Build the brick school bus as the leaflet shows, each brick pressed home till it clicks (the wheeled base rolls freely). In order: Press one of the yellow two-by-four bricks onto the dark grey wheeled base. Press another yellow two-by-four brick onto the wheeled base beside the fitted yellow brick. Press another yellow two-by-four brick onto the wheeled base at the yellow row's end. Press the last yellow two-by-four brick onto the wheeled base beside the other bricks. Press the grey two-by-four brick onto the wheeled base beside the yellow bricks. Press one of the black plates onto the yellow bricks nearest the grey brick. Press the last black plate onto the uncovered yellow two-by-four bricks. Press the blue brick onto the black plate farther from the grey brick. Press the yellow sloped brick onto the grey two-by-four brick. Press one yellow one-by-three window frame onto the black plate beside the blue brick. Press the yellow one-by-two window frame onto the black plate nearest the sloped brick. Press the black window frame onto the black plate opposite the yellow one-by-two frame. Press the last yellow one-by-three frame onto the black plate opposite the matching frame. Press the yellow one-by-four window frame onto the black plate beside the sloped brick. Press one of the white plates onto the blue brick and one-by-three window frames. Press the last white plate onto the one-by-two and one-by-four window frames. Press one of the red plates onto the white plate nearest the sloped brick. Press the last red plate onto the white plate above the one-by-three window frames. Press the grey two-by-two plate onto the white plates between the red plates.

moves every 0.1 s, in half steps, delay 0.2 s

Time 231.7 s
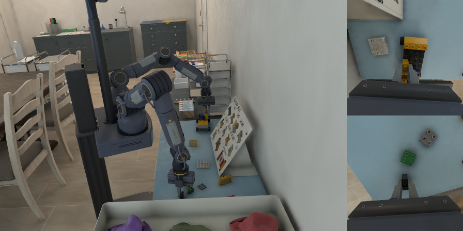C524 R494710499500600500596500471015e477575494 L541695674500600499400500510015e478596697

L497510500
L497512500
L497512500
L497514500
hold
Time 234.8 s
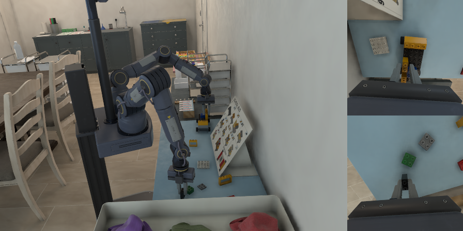C524 R494706500500600500596500471015e476572495 L541692674500600500400500510023e477594697

R517458609500496500500e537462564 L448474494500482500500
R518468615500496500500 L421488489500474500500
R516474613500496500500 L401498487500468500500
R518478615 L392506485499464502500
R520482619502496501500 L386510484499462502500
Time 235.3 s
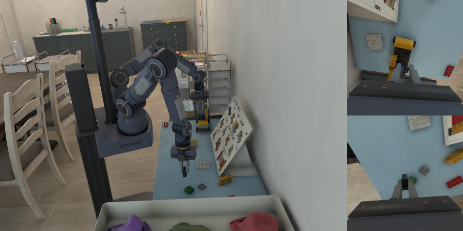C524 R499694526500600500597500474015e483560510 L529684672501600500400501495023e471583701

R520484619 L387512485499462502500
R521486617500496500500 L387512485500464500500e471460496
R522486615 L389514486500464500500
R522488615501496498500e542516551 L390514484499464502500
R522488615 L397512485499464502500
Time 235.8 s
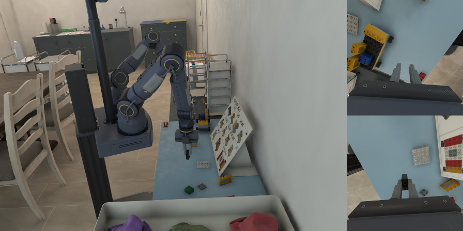C524 R504690556500600500598500478015e494559525 L501687668501600500407501463023e461570701

R521488617502496501500 L406512486500468503500
R522488615502496501500 L431508489500476500500
R522490615500496500500 L451506492500484500500
R521490614501496498500 L475502497
R521490617
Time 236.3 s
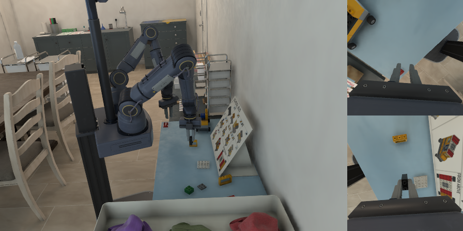C524 R510687583499600500598501480015e504563540 L480690665500600500419500441023e459562695

R522490613500496500500e530532564 L497500500
R524490616500496500500 L498500499
R522492615
R522492615501496498500
R522492613
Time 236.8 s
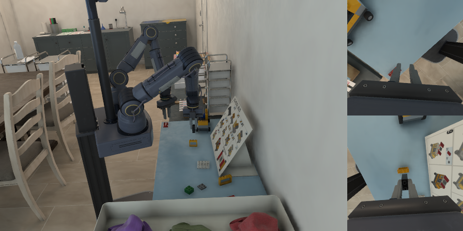C524 R517685615499600500599501484015e512570557 L477690665500600500421500439023e459561694

R522492615503496500500
R523494618502496501500
R522496613500496500500e501552580
R522496615501496498500e495556585
R524498614501496498500e488558588
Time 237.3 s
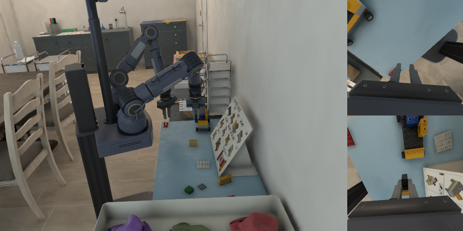C524 R523683645499600500599501487015e514580578 L477690665500600500421500439023e459561694

R523504608501496498500e481562587
R519514596
R514524565501498498500
R508526536
R503518512
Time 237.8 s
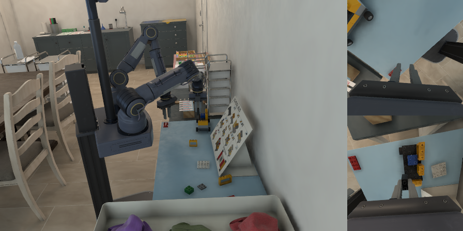C524 R528685672499600500599501490015e510595600 L477690665500600500421500439023e459561694

hold
R500500497
hold
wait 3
R499498494 L501500496
hold
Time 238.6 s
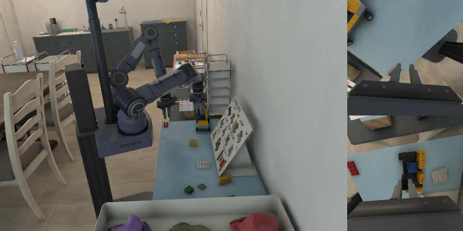C524 R529688675499600500600501491014e509600605 L476690665500600500421500439023e459561694

hold
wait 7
R500506497
R500514497
R500520497
R500518497
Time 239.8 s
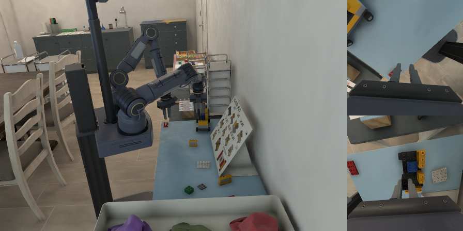C524 R529689675499600500600501491014e509600605 L477690665500600500421500439023e459561694

R501516498
R501514498
R498510499
R498506499
R497502498
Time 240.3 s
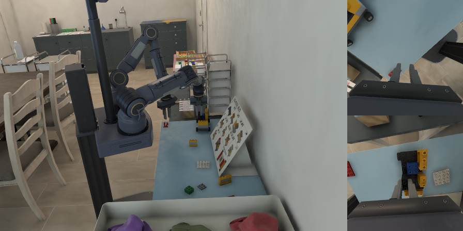C524 R529693674499600500600501491014e509603605 L477690665500600500421500439023e459561694

R497500498
R500500497
R502500497
R501504498
R498506499
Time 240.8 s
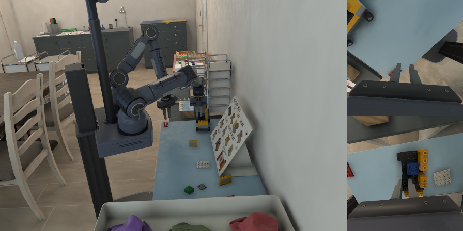C524 R529695674500600500600500490014e509604606 L477690665500600500421500439023e459561694

R498510499
R498512496500500500500
R498512496
R498514496
L498498499
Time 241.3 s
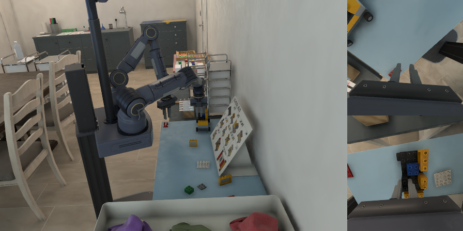C524 R529695675499600500600501490015e509605606 L477690665500600500421500439023e459561694

hold
hold
hold
R496508495
R496500495500500500510
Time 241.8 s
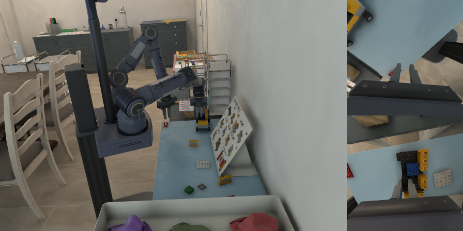C524 R529696675499600501600501490014e509605606 L477690665500600500421500439023e459561694

R498500496500500500508
hold
hold
R497496498
hold
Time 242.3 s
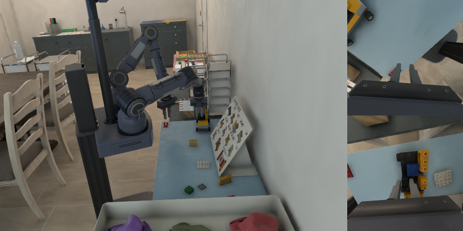C524 R529696674499600501600501490025e509604606 L477690665500600500421500439023e459561694

hold
hold
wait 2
R500482497
R501464496
R499448487500502500500
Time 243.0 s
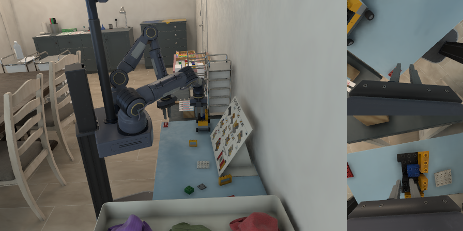C524 R529696674499600501600501490022e509604606 L477690665500600500421500439023e459561694

R500450470500506500500
R503458438500514500500e522452442
R506474408500520500500e530450418
R509488390500522500500
R508494387499522502500
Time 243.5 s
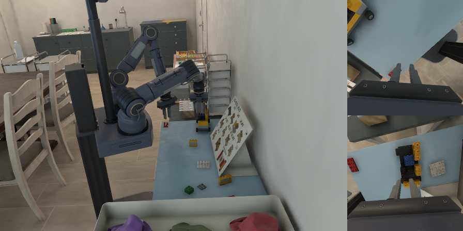C524 R530685666499600501599501484022e511594599 L477690665500600500421500439023e459561694

R508498384499524502500
R508500384500524500500 L501500496500498500500
R507502381500524500500 L509500484500494500500
R506504386500524500500e502472420 L521500468500486500500
R508504387499524502500e498476422 L540502442500476500500
